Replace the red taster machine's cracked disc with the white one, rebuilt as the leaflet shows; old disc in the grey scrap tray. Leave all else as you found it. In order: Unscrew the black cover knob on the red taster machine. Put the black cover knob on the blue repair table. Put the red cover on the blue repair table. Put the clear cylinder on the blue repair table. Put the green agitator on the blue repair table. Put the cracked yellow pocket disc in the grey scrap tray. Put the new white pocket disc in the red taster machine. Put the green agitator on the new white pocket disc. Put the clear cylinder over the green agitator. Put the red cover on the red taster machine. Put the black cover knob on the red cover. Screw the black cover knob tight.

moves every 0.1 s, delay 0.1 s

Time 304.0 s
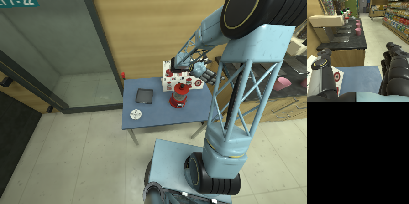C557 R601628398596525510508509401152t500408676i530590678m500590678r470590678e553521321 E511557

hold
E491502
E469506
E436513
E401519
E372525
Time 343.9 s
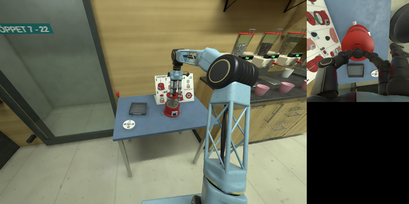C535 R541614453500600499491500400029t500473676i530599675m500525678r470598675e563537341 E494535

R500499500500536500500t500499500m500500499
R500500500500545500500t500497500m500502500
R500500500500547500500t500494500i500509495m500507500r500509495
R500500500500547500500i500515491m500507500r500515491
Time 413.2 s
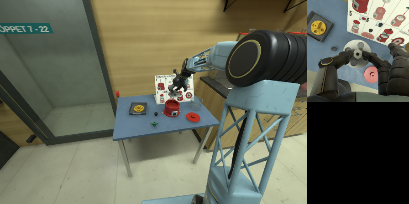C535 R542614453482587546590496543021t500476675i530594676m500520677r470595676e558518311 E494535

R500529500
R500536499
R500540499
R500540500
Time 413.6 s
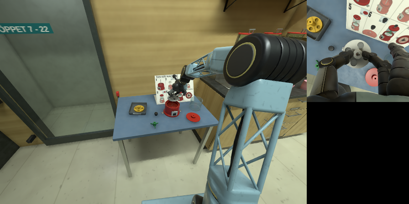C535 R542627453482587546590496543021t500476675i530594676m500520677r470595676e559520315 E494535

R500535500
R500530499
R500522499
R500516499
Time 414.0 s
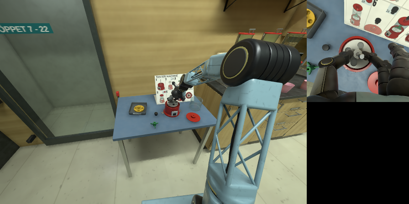C535 R542641453482587546590496543021t500476675i530594676m500520677r470595676e561523321 E494535

R500512500
R500510499
R500506500
hold
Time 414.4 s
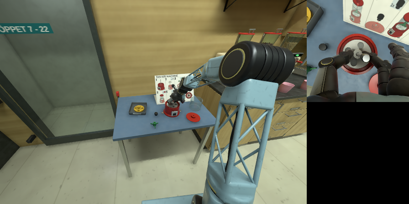C535 R542646453482587546590496543021t500476675i530594676m500520677r470595676e562525323 E494535

R500501500
hold
Rt500513496m500481493r500499500
Rt500504499m500493498r500499500
R500500500t500499500m500500501r500501500
R500500500500499500500m500501500r500501500
Rt500499500
R500499500t500499500m500500499
R500497500t500497500i500502499m500503500r500502499
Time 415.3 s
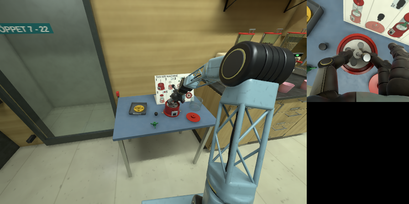C535 R542646453482587546590496544025t500474675i530594676m500523677r470596676e562525323 E494535

R500492500t500494500i500511495m500506500r500511494
R500484500t500494500i500520489m500507500r500517491
R500471500m500505501r500519488
R500459500t500498501i500516489r500516489
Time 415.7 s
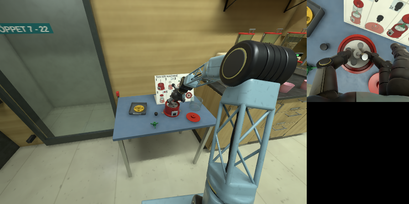C535 R542643453482587546590496544034t500470675i530604672m500527677r470604672e562524322 E494535

R500452501i500512491r500512490
R500450501i500510493r500509493e497491482
R500449501i500507495r500506495
R500450499
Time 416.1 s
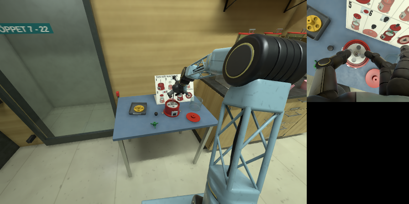C535 R542625453482587546590496544039t500468676i530621660m500530678r470621660e560520315 E494535

R493458493
R485467485500501500500
R474481473499502499500
R465494464499503499500i500501499
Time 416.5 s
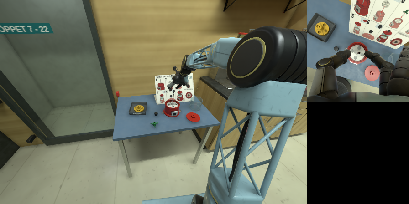C535 R539607450482587546590496543039t500468676i530624658m500530678r470624657e556516307 E494535

R462507460499503499500
R464515461499503500500
R465522463499502500500
R466527464499502499500i500502498
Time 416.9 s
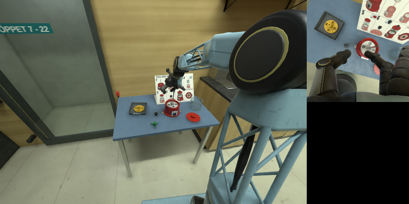C535 R525608435485587546592495539039t500468676i530623658m500530678r470624657e549512294 E494535

R468532466499502499500
R470536468499503500500
R474541472498503500500
R476544475498502500500
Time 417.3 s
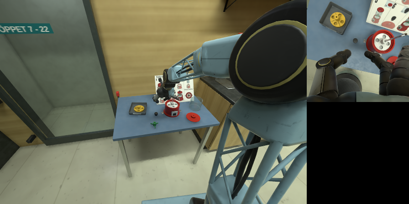C535 R512621421487588546593495536039t500468676i530623659m500530678r470624657e544510288 E494535

R480548479499502499500
R483550482499503499500
R487551487
R492549491499502500500
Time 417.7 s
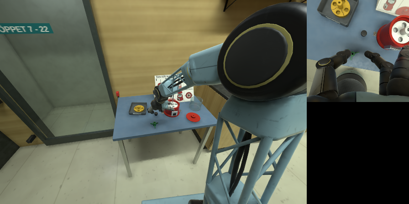C535 R503640412490589545595494532039t500468676i530623659m500530678r470624657e541511293 E494535

R496539495499502500500e492507524
R498526497
R500512499
hold
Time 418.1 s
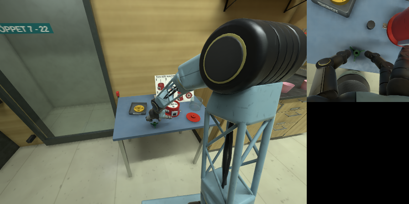C535 R501656409491589544595495530039t500468676i530623659m500530678r470624657e537514302 E494535

hold
hold
R499504500
R499509500
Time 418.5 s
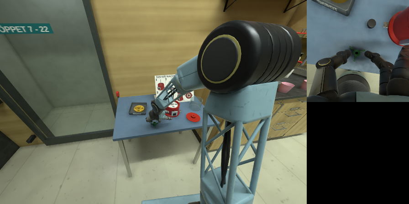C535 R501658409491589544595495530039t500468676i530623659m500530678r470624657e537514303 E494535

R499516500
R499518500
R499516500
R500510500
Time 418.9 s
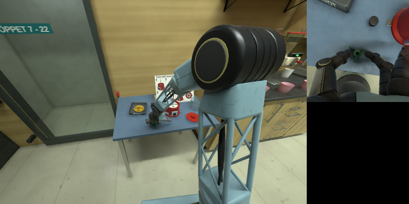C535 R500663409491589544595495530039t500468676i530623659m500530678r470624657e534516306 E494535

R500505499
R500502500
hold
hold
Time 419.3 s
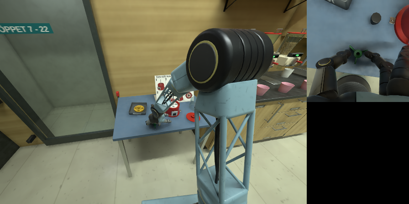C535 R500666409491589544595495530039t500468676i530623659m500530678r470624657e533517308 E494535

Rt500502500i500502498m500498500
Rt500506500m500495500
Rt500509500m500491500
Rt500507500m500490500
Rt500504499i500502498m500495499r500499501
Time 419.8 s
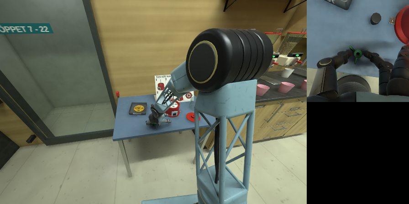C535 R500666409491589544595495530031t500472676i530622659m500526678r470624657e532517308 E494535

Rt500501500i500503497m500499500r500501500
Rt500504499i500502498m500495498r500499501
Rt500508498i500499500m500487496r500495504
Rt500513496i500496504m500481493r500492507
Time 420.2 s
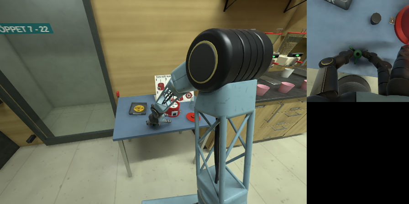C535 R500666409491589544595495530023t500475676i530621660m500522678r470625657e532517308 E494535

Ri500493505m500481493r500491507
Rt500513495i500493505r500493505
Ri500492505r500494504
Ri500492505r500497502
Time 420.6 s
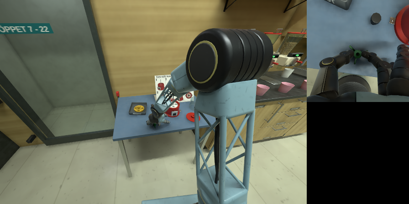C535 R500666409491589544595495530019t500477676i530614666m500520678r470612668e532517308 E494535

Ri500492505
Rt500512496i500492505
Ri500492504r500503498
hold
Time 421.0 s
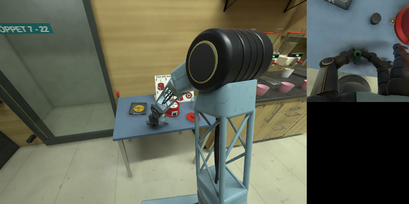C535 R500666409491589544595495530019t500477675i530605672m500520678r470605672e532517308 E494535

R500498500
R501492500500501500500i500495502
R502483501500502500500
R506469506500504500500
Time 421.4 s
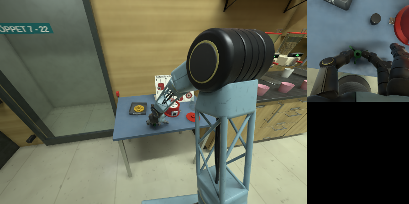C535 R500665409491589544595495529019t500477676i530598675m500520678r470605672e533516307 E494535

R511457512500506500500
R516450518500507500500
R520449522500508500500
R523451526500508500500
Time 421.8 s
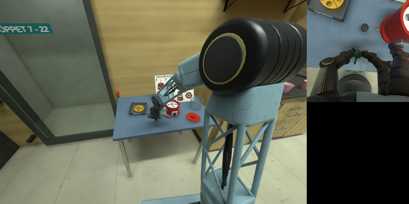C535 R504649414494589545597495522019t500477676i530595676m500520678r470605672e537513299 E494535

R524453527500508500500
R525454528500509500500
R527455528500509499500
R528456530500508499500
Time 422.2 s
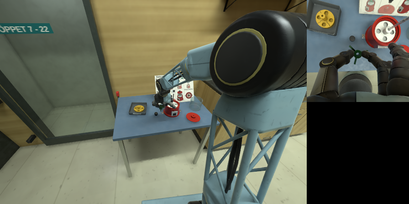C535 R514630424500589545599495510019t500477676i530595676m500520678r470606672e540512295 E494535

R528458531500508500500e507502509
R529460532500509500500
R531462533500509500500
R531467535501508499500
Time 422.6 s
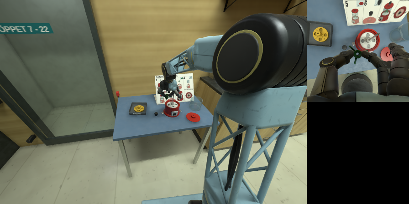C535 R526612436505589544600495498019t500477676i530595676m500520678r470606672e542513298 E494535

R533474536501508499500
R528492530501507500500
R520510522500506500500
R510520511
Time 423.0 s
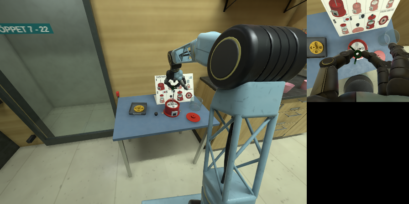C535 R539602450510589544599495487019t500477676i530595676m500520678r470606672e544516308 E494535

R503519504
R500512500501501500500
R500505499
hold
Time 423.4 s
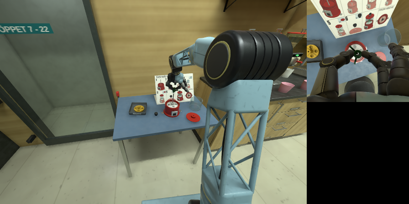C535 R541609453512589543599495484019t500477676i530595676m500520678r470606672e544518312 E494535

hold
hold
R500503500
R501506500
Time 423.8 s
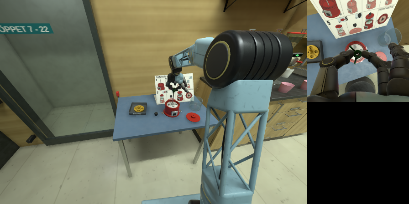C535 R541609453512589544599495484019t500477676i530595676m500520678r470606672e544518312 E494535

R501509500
R500510499
R500512499
R500513500
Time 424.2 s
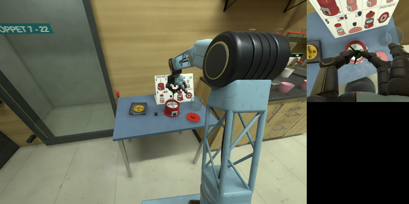C535 R541613453512589543599495484019t500477676i530595676m500520678r470606672e544518313 E494535

R500509500
hold
hold
hold
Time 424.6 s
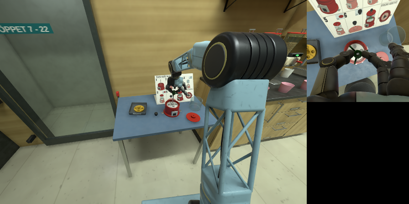C535 R541616453512589543599495484019t500477676i530595676m500520678r470606672e544519314 E494535

R500509500
R500519500
R500532500
R500537500e501506512
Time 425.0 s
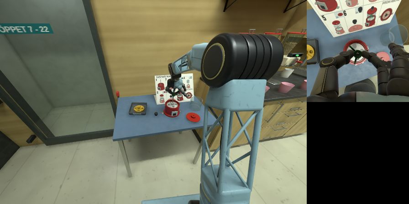C535 R542621453512589543599495484019t500477676i530595676m500520678r470606672e543519315 E494535

R500537499e501507513
R500532500e500506511
R499522499
R500515499
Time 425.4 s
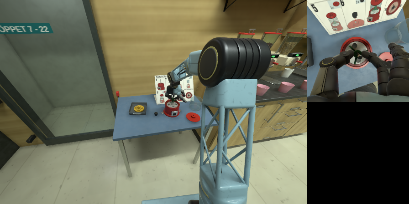C535 R541635453512589544599495484019t500477676i530595676m500520678r470606672e544521320 E494535

R500507499
R500502500
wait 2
Rt500509497m500486495r500502499
R500501500t500503499m500495499r500501500
R500500500500499500500t500499500m500501500
hold
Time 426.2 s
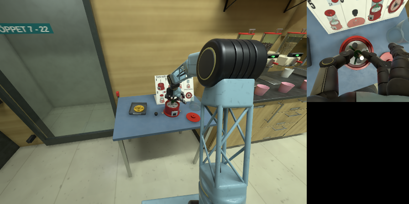C535 R541637453512589544599495484020t500477676i530595676m500520678r470607671e543522321 E494535

R501499501t500499500r500499500
R500498501t500499500m500501500
R500494500t500497500m500502500
R500488500t500492500i500510495m500507500r500508495
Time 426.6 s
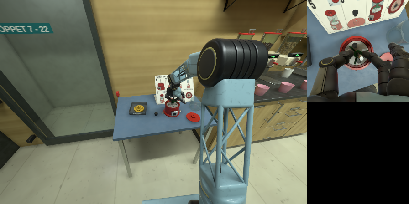C535 R541637453511589544599495485023t500475676i530595676m500522678r470602674e543522321 E494535

R500479500t500489500i500519489m500510500r500512493
R500472500t500488500i500520488m500512500r500519487
R500465500t500488500i500519487m500512500r500512491
R500461500t500488500i500513490m500512500r500507495
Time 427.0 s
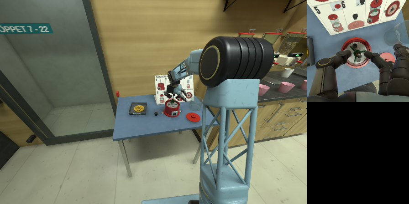C535 R541630453511589544599495485041t500466676i530610668m500531678r470610669e544521318 E494535

R501460500t500488500m500512500r500505496
R501462500t500487500i500505496m500512500r500505496
R504468501t500487500i500503498m500512500r500505496
R508477503t500487500m500512500r500505496
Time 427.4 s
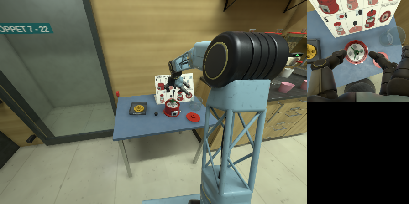C535 R541614453511589544599495485068t500453676i530623658m500545678r470617664e544518313 E494535

R516486506500501500500t500487500m500512500r500505496
R523492507t500487500m500512500r500505495
R528497508500502500500t500487500m500512500
R532502509t500487500m500512500
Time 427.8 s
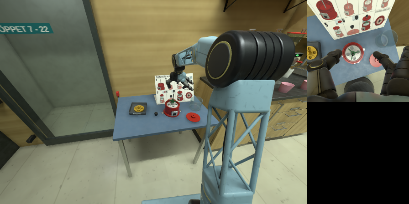C535 R547606454512589544599495484097t500439676i530625657m500559678r470622660e546518312 E494535

R533506509500502500500t500487500m500512500e513504509
R533508509t500489500m500510500
R532510509
R530512509501501500500
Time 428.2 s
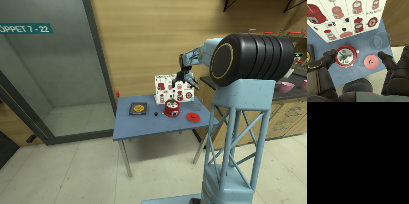C535 R560608458513589543598495481125t500425676i530625657m500573679r470624657e550520316 E494535

R531513509501502500500t500499500
R531513508
R530514508500502500500
R529515508
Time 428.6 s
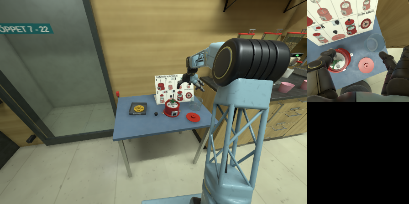C535 R573614462513589543598495480131t500422676i530625657m500576679r470624657e555522321 E494535

R529516508500502500500
R529518508
R528518508501502500500
R527519507
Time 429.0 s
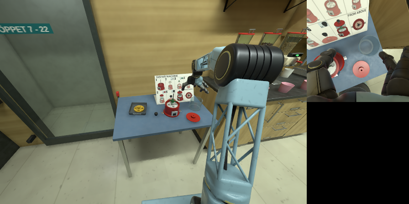C535 R585620465514589543597495478131t500422676i530625657m500576679r470624657e559526326 E494535

R526521507
R525523507500501500500
R523524506501502500500e515511512
R520525505501502500500e514511511
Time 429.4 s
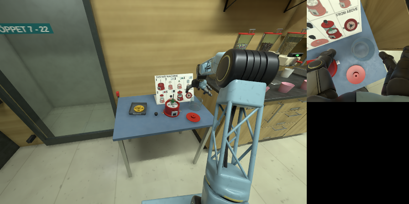C535 R596629468515589543597496476131t500422676i530625657m500576679r470624657e564530331 E494535

R516523504
R510520503500501500500
R505514501
R502509500
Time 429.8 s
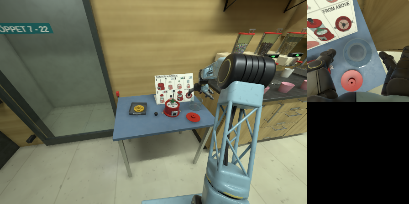C535 R602638470515589543596496474131t500422676i530625657m500576679r470624657e568534335 E494535

R501505500
hold
hold
hold
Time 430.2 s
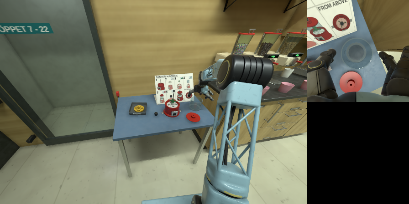C535 R603641470515589543596496474131t500422676i530625657m500576679r470624657e569535337 E494535

R499505500
R499512499500501501500
R500520499
R500523499
R500520500
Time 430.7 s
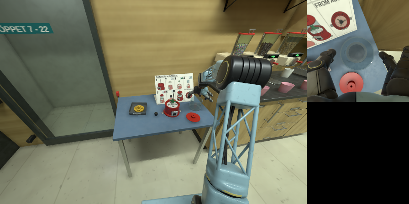C535 R603645470515589543596497473131t500422676i530625657m500576679r470624657e569536338 E494535

R500514500
R500507499
hold
hold
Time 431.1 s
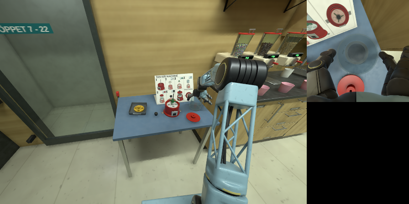C535 R603651470515589543596497473131t500422676i530625657m500576679r470624657e569538340 E494535

hold
Rt500502500m500500499
Rt500506500m500496500
Rt500509500m500493500
Rt500511500m500490500
Rm500489500
